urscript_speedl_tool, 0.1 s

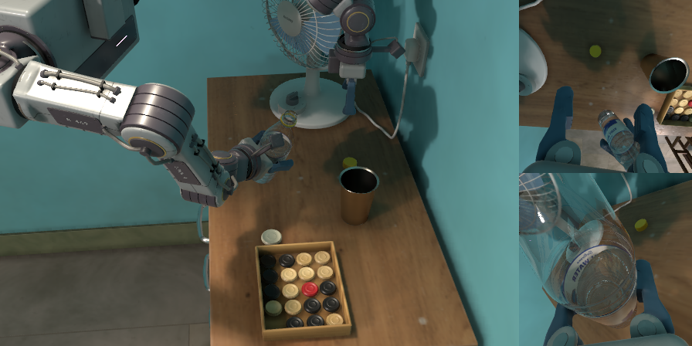R 17 779 931, 56 36 75, 63 40 -66, 65. L 166 686 985, 0 100 0, -10 0 -100, 72. Base. Camera 896, -1 67 74, 100 2 0

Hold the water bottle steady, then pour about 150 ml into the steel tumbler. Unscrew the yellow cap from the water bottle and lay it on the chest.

speedl(in_tool([0.047, 0.066, 0.115, 0.14, 0.10, 0.67]), a=5) # right
rq_move(59) # right
speedl(in_tool([-0.110, 0.190, -0.071, -0.03, 0.06, 0.24]), a=5) # left
rq_move(0) # left
set_base([0.000, 0.000, 0.00])
